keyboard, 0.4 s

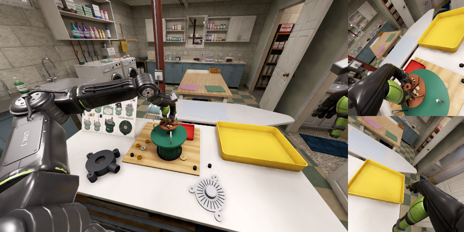R 470 215 290, 0 100 -1, 50 1 87, 96, tips 15 -12 123, 21 106 124, 4 106 125, -13 107 122, -28 104 102. L -26 325 465, -1 100 0, -57 -1 -82, 14, tips 15 -32 124, 24 -61 126, 5 -61 126, -10 -43 56, -22 -42 51. Base. Camera 1424, 0 55 84, 100 0 0

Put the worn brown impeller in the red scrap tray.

R> s1 L> d8 r48 w16 i1 q5 x14
